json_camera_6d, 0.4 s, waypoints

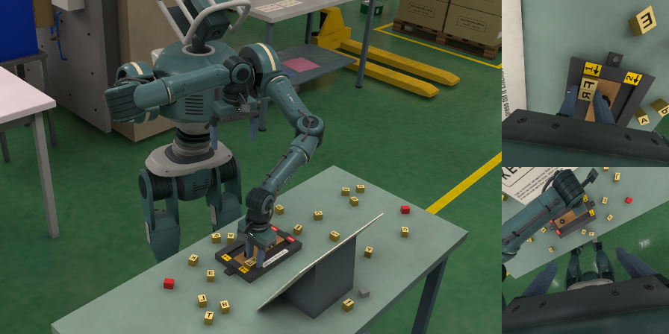R -48 -74 1643, -5 85 52, -86 23 -46, 110. L 11 270 1724, -5 85 52, -72 -40 57, 29. Base. Camera 1163, 6 -85 -52
{"right": {"position": [-0.048, -0.074, 1.643], "rotation": [0.513, 0.472, -0.717, -0.857, 0.228, -0.463], "gripper": 0.110}, "left": {"position": [0.011, 0.270, 1.724], "rotation": [-0.694, 0.342, -0.634, -0.718, -0.396, 0.573], "gripper": 0.029}, "base": [0.000, 0.000, 0.000]}

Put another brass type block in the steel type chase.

{"right": {"position": [-0.048, -0.075, 1.643], "rotation": [0.513, 0.471, -0.718, -0.857, 0.228, -0.462], "gripper": 0.110}, "left": {"position": [0.003, 0.243, 1.727], "rotation": [-0.765, 0.297, -0.572, -0.641, -0.435, 0.632], "gripper": 0.036}, "base": [0.000, 0.000, 0.000]}
